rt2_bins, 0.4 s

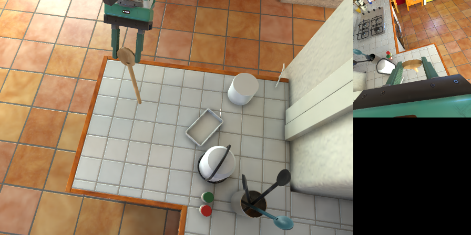R 459 -261 556, 25 -68 -69, -94 -34 0, 49. Base. Camera 756 -496 1086, -17 28 -94, 85 53 1

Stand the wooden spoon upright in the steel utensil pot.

0 128 128 128 128 128 128 144 145 135 122
